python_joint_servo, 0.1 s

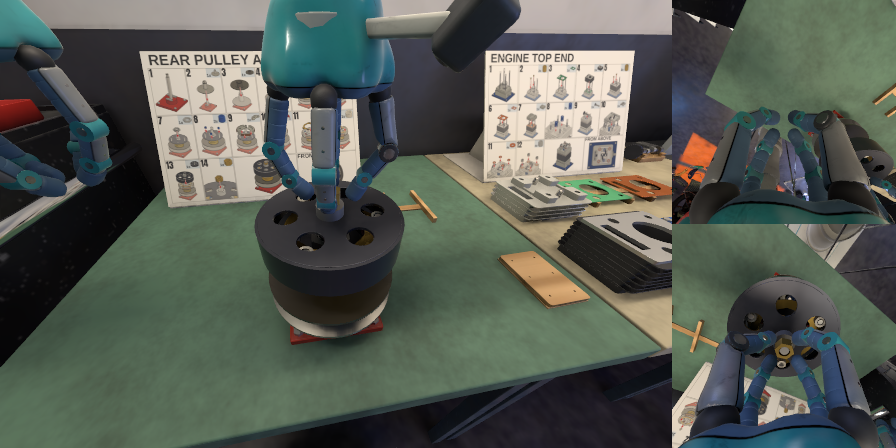R joints 98 33 -87 113 -84 74 -160, 340 -38 171, -1 1 -100, 21 98 0, 28, tips 0 -21 123, 21 0 123, 0 21 123, -20 0 123. L joints 126 51 -127 122 -65 46 63, 371 181 188, -1 -1 -100, 99 -13 0, 18, tips 0 15 123, 15 0 123, 0 -16 124, -15 0 123. Torso joints 464. Base. Head -9 38. Camera 162 -14 270, 78 -13 -62, -16 -99 0
right.servo_j([1.718, 0.583, -1.526, 1.977, -1.461, 1.292, -2.794])
right.gripper.move(0.028)
right.move_thumb(0.000, -0.021, 0.123)
right.move_index(0.021, 0.000, 0.123)
right.move_middle(0.000, 0.021, 0.123)
right.move_ring(-0.020, 0.000, 0.123)
left.servo_j([2.196, 0.894, -2.218, 2.129, -1.140, 0.807, 1.095])
left.gripper.move(0.018)
left.move_thumb(0.000, 0.015, 0.123)
left.move_index(0.015, 0.000, 0.123)
left.move_middle(0.000, -0.016, 0.124)
left.move_ring(-0.015, 0.000, 0.123)
torso.move(0.464)
base.move(0.000, 0.000, 0.000)
head.move(-0.163, 0.664)

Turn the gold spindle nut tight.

right.servo_j([1.718, 0.582, -1.526, 1.976, -1.461, 1.291, -2.776])
right.gripper.move(0.020)
right.move_thumb(0.000, -0.016, 0.123)
right.move_index(0.016, 0.000, 0.123)
right.move_middle(0.000, 0.017, 0.123)
right.move_ring(-0.015, 0.000, 0.123)
left.move_index(0.015, 0.000, 0.124)
left.move_ring(-0.016, 0.000, 0.122)
